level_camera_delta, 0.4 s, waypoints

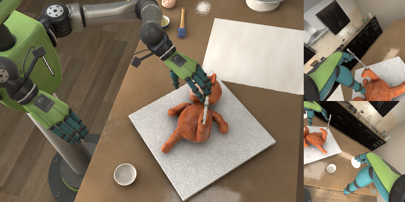R -294 761 416, 0 100 0, 88 0 -48, 96, tips 15 -12 123, 21 106 124, 4 106 125, -13 107 122, -28 104 102. L 54 877 582, 26 94 -23, -69 34 63, 96, tips 15 12 123, 21 -106 124, 4 -107 125, -12 -107 122, -28 -104 102. Camera 1183, -7 84 53, 100 8 0

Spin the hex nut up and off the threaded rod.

R500500499500500500500 L477500463500501500500t500500500i499500500m500500500r500500500
